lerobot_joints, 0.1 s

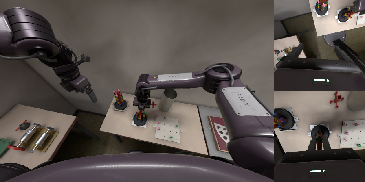R joints 87 18 -109 94 -69 -8 -2, 449 -39 147, 6 0 -100, -21 -98 -2, 21. L joints 152 49 -136 125 -75 33 124, 394 242 404, 0 0 -100, -50 -87 0, 110. Torso joints 853. Base. Camera 132 0 758, 62 -1 -78, -2 -100 0
{"right_j1.pos": 86.7, "right_j2.pos": 18.3, "right_j3.pos": -109.2, "right_j4.pos": 94.3, "right_j5.pos": -68.7, "right_j6.pos": -8.2, "right_j7.pos": -2.2, "right_grip.pos": 19, "left_j1.pos": 152.3, "left_j2.pos": 49.1, "left_j3.pos": -136.3, "left_j4.pos": 124.6, "left_j5.pos": -74.6, "left_j6.pos": 33.1, "left_j7.pos": 124.0, "left_grip.pos": 100, "t1.pos": 853.4, "forward.pos": 0.0, "left.pos": 0.0, "turn_left.pos": 0.0}

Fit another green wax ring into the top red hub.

{"right_j1.pos": 86.6, "right_j2.pos": 18.7, "right_j3.pos": -109.1, "right_j4.pos": 94.6, "right_j5.pos": -68.4, "right_j6.pos": -8.2, "right_j7.pos": -2.4, "right_grip.pos": 30, "left_j1.pos": 152.3, "left_j2.pos": 49.1, "left_j3.pos": -136.3, "left_j4.pos": 124.6, "left_j5.pos": -74.6, "left_j6.pos": 33.1, "left_j7.pos": 124.1, "left_grip.pos": 100, "t1.pos": 853.4, "forward.pos": 0.1, "left.pos": 0.0, "turn_left.pos": 0.0}
